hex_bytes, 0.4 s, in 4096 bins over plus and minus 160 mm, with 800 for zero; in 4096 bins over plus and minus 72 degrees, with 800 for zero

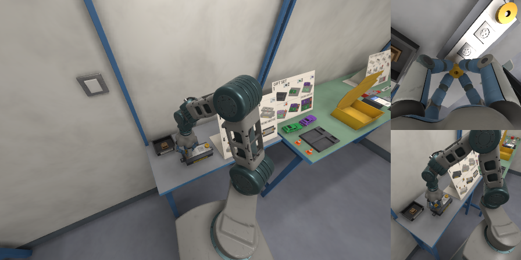R -46 677 460, 0 100 0, 34 0 -94, 22, tips 0 -20 156, 21 0 157, 0 21 157, -20 0 156. Base. Camera 761, 0 74 67, 100 0 0

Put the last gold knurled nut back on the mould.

7E77EA84B800800800F57800800800800800800800800800800800800800800800
